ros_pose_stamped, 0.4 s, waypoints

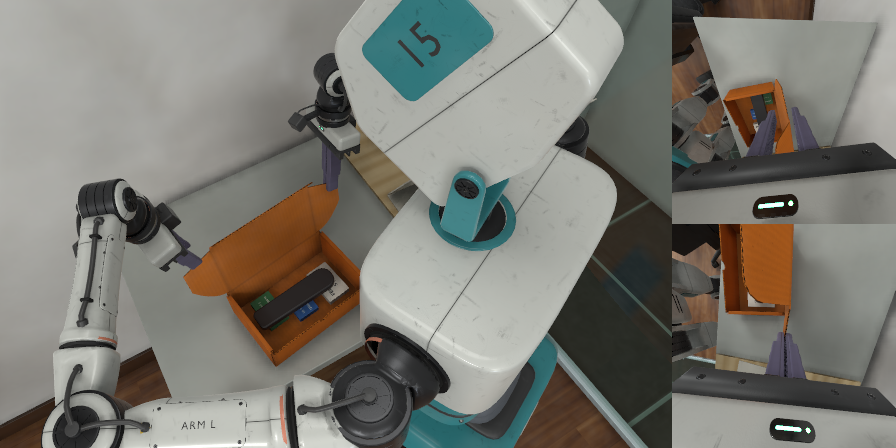R 429 -163 952, -3 17 -99, 93 -36 -9, 2. L 507 159 1017, 5 -29 -96, 96 -24 12, 30. Base. Camera -41 384 1847, 37 -43 -82, -80 -60 -4
right_pose: {position: {x: 0.4290, y: -0.1627, z: 0.9518}, orientation: {x: -0.824, y: -0.561, z: -0.034, w: 0.079}}
right_gripper: {position: 0.0019}
left_pose: {position: {x: 0.5074, y: 0.1587, z: 1.0168}, orientation: {x: 0.785, y: 0.601, z: -0.069, w: 0.130}}
left_gripper: {position: 0.0297}
base: {forward: 0.0000, left: 0.0000, turn_left: 0.000}

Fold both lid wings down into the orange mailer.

right_pose: {position: {x: 0.4289, y: -0.1632, z: 0.9510}, orientation: {x: -0.824, y: -0.560, z: -0.033, w: 0.079}}
right_gripper: {position: 0.0000}
left_pose: {position: {x: 0.5174, y: 0.1680, z: 0.9840}, orientation: {x: 0.777, y: 0.624, z: -0.086, w: 0.003}}
